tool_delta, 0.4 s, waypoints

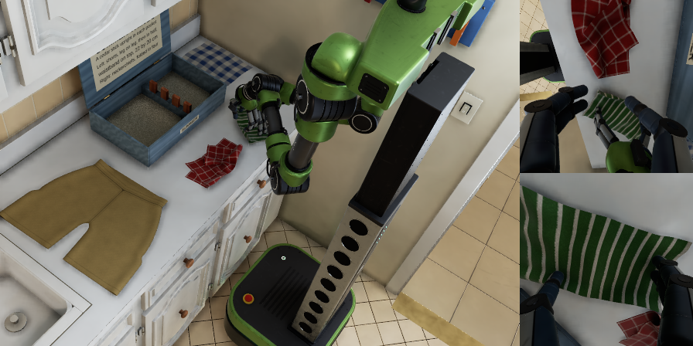R 203 1516 1516, 0 100 -1, 59 -1 -80, 125, tips 0 -71 146, 12 71 147, -12 71 147. L 155 1407 1395, 0 100 0, -69 1 72, 52, tips 0 35 146, 12 -34 146, -12 -34 147. Base. Camera 1539, 12 77 63, 99 -15 0

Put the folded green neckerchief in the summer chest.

R500500478500500501491t500504500i500497500m500496500 L486527510501500512505t500502500i500498500m500498500
